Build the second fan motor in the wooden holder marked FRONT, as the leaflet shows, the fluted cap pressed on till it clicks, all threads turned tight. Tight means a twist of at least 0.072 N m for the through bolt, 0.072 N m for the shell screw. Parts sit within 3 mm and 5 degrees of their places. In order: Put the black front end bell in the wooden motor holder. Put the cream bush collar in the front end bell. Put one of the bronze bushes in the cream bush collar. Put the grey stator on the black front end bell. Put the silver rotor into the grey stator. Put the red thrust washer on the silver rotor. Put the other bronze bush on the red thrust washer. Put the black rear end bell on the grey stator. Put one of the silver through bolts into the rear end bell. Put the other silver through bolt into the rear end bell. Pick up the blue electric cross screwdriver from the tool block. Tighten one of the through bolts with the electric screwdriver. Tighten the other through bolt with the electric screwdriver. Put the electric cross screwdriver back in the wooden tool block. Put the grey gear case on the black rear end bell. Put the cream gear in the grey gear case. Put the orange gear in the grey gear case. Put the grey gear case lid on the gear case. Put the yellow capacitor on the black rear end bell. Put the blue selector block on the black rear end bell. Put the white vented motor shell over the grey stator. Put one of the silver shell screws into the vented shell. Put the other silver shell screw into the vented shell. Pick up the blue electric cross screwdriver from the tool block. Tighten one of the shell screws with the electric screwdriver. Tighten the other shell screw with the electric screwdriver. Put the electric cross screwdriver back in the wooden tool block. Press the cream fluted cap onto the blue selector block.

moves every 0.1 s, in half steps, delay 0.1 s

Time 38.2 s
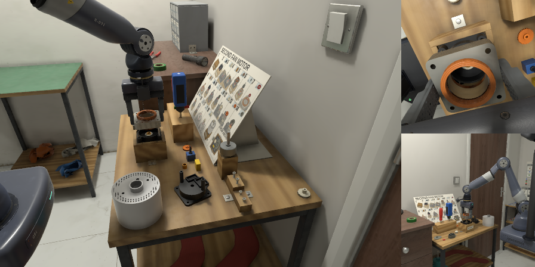C529 R460593422500600500597500523076e414482373

R499504496
R500506498
R500506498
R498504498
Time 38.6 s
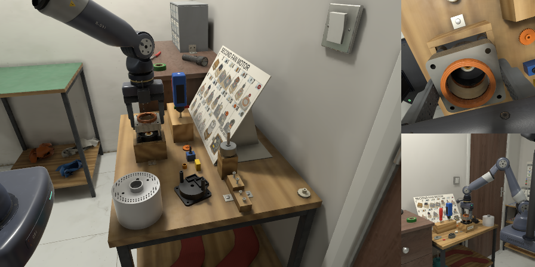C529 R460595422500600500597500523076e414483374

R500504498
R500506498
R499506496
R499504496
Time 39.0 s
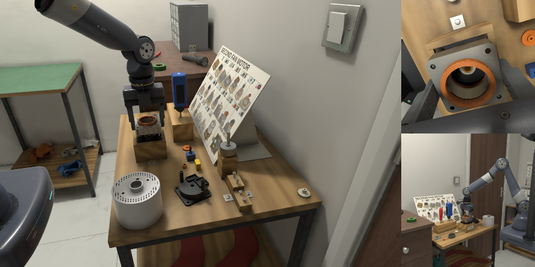C529 R460598422500600500597500523076e415484375

R500504498
R500506498
R500504498
R500502498
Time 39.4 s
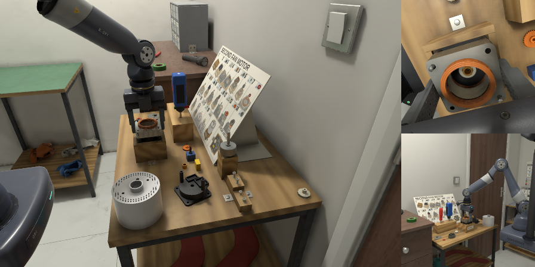C529 R460600422500600500597500523076e416485376

hold
hold
R500494498
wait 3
R500498498500500500510
R500498498500500500506
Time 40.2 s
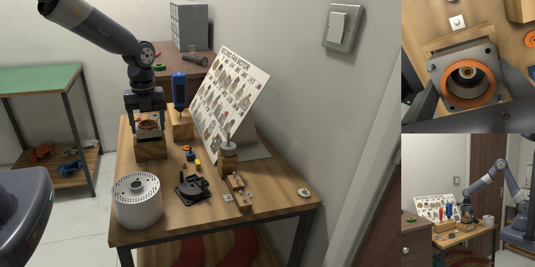C529 R460600422500600500597500523076e417485376

hold
hold
R499496496
R497484497
R499466496
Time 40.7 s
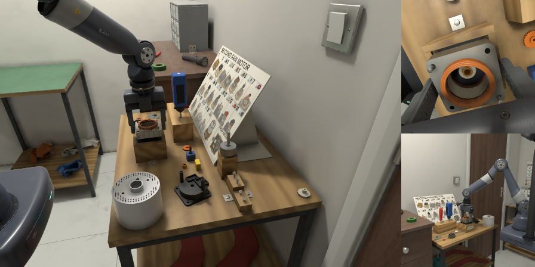C529 R460600422500600500597500523082e417485376

R503444497500504500500
R514430491500510500500
R534428480500516500500
R560438468500526500500
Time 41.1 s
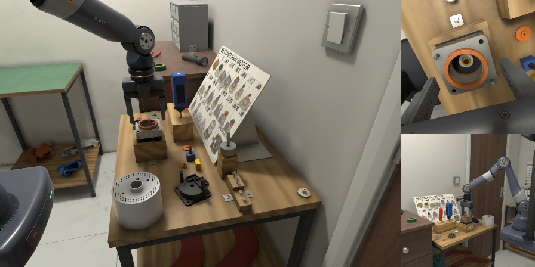C529 R462589421500600500598500519082e413482372

R586452456500536500500
R601466449500542500500
R610478442500548500500
R614488442500550500500
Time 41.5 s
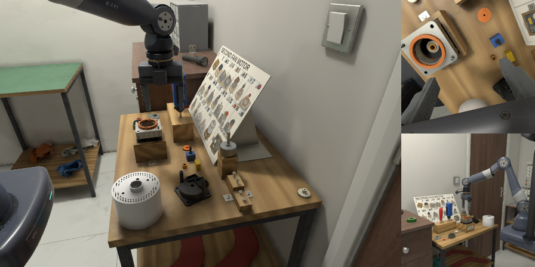C529 R479579413500600500600500495082e418482367

R612492442500548500500
R612496442500544500500
R603500446500538498500
R588504456500528498500
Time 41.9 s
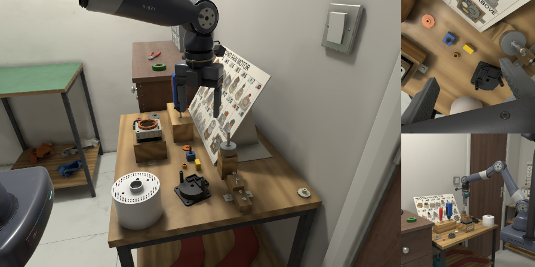C529 R503577400499600500592501460082e432489365

R559508470500516498500
R535510482500510498500
R512504491
hold
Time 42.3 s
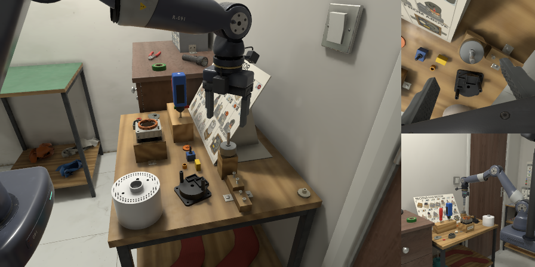C529 R517579393500600500584500446082e442496364

hold
hold
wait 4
R498502498500500500460
R499506496500500500460
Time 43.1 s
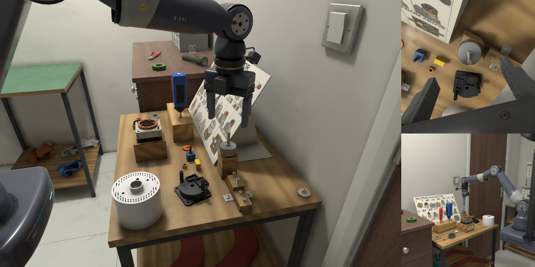C529 R518579393500600500584500446082e442496364

R501512496500500500460
R501516496500500500460
R502522498500500500461
R502526498
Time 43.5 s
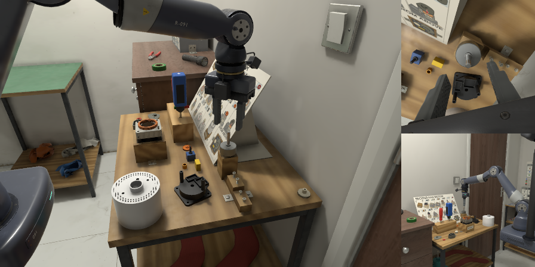C529 R518582393500600500584500446046e443497364

R500528498
R500528498
R498526498
R498524498
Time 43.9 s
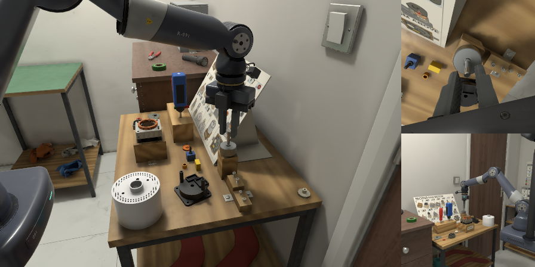C529 R518588393500600499584500446021e444499365

R498520498
R500516498
R500512498
R498508498
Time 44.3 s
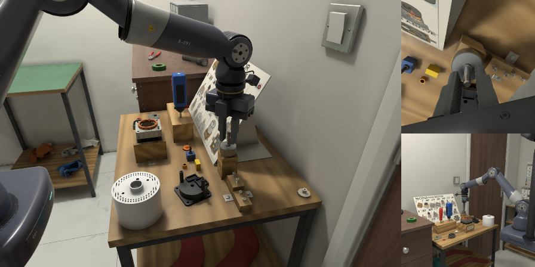C529 R519593393500600499584500446021e446500365

R498504498
hold
hold
hold
R498498498502500500480
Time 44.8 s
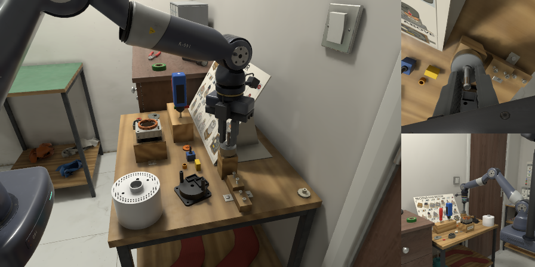C529 R518594393500600499584500446021e446501365

hold
hold
hold
hold
